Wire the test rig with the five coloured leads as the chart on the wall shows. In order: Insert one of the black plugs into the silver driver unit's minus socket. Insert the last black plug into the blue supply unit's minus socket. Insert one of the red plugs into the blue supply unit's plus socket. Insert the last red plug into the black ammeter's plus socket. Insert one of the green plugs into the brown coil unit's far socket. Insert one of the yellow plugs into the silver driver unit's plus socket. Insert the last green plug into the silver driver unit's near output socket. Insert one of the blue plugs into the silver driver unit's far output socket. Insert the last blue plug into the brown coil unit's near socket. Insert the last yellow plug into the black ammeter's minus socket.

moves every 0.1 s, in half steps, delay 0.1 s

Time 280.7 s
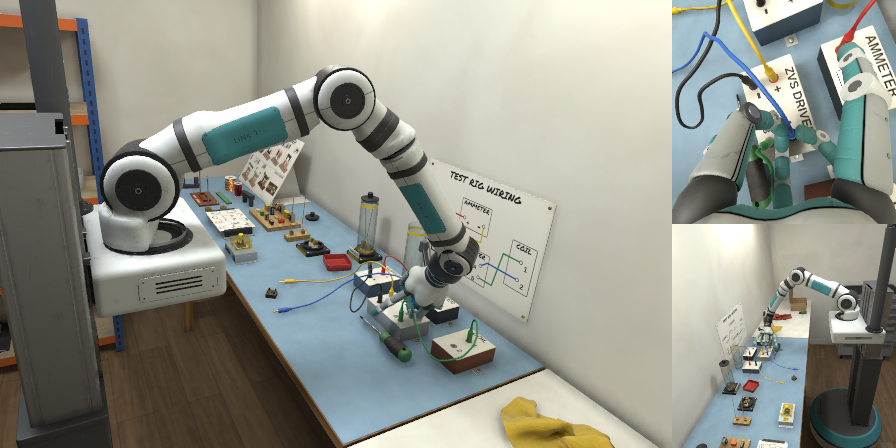C521 R555649505478581554564554445004t500498631i589471645m515513630r493505631l411471645e503522456

R498502491i499500500l500500499
R499504496i499500500
R499506498l501500501
hold
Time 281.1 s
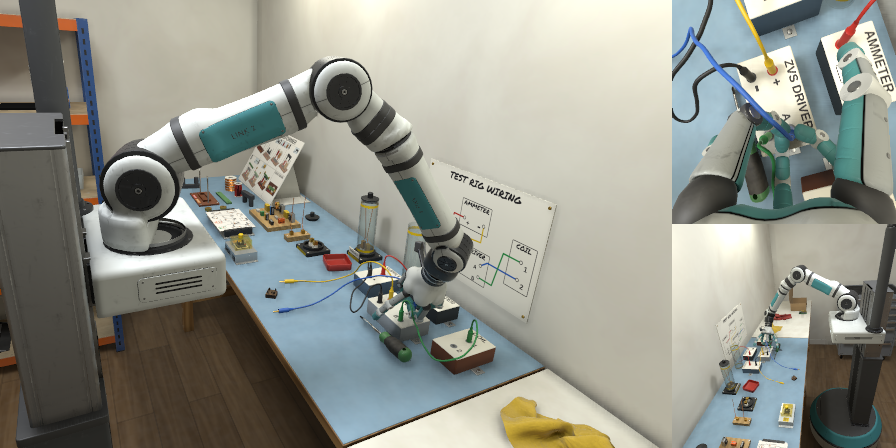C521 R556649503483584552568548445003t500498631i589471645m515511630r493505631l411471644e502519456

R497510500
R498510501
R500508500
Rm485489487
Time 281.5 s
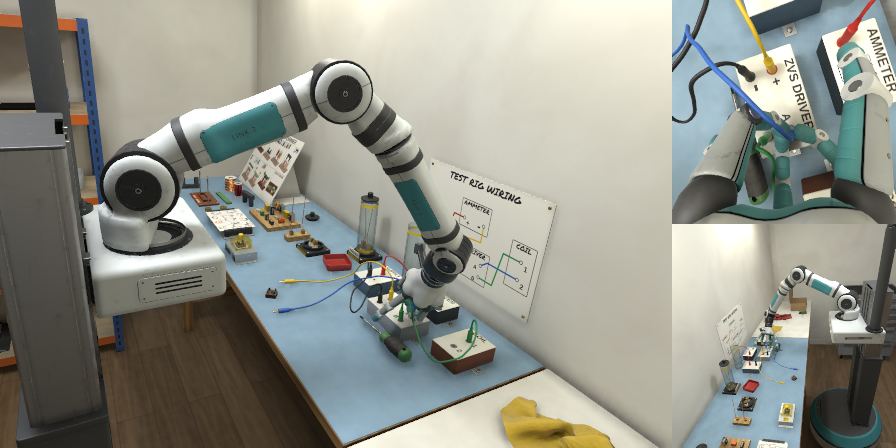C521 R555650504482584552568548445003t500498631i589471645m515511629r493505631l411471645e502520456

hold
hold
R499502498
R497500500
R498500501
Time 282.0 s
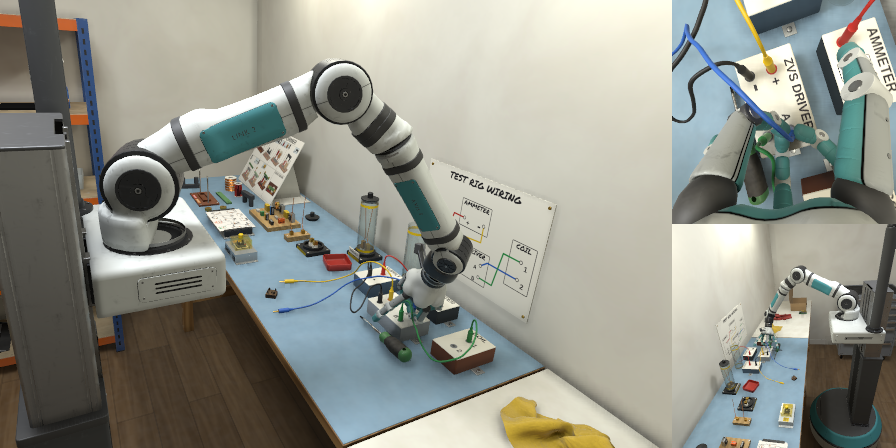C521 R555651503483584552568548445003t500498631i589471645m515511629r493505631l411471645e502520456

hold
R498502501
R498506501
R498508501
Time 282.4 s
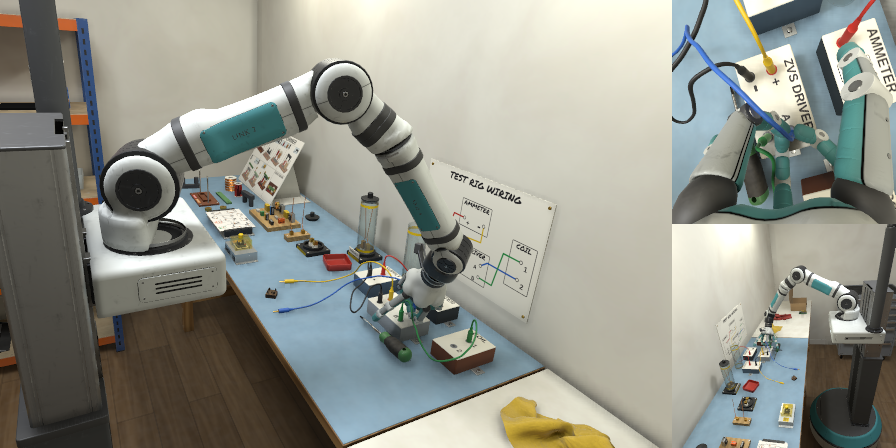C521 R555651504482584552568548445003t500498631i589471645m515510629r493505631l411471645e502520457

R497510500
hold
hold
R498508501
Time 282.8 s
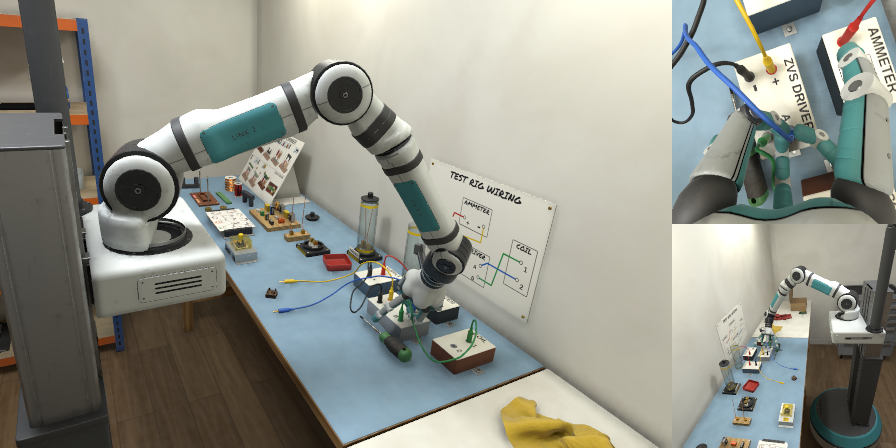C521 R555651504483584552568548445003t500498631i589471645m515510628r493505631l411471645e502521457

hold
R497506500497500500500t500520479m486491489r515484482
R497502500488500495500t500517482m487493492r514486485
R497500500478500492500t500516484m488494493r513487487
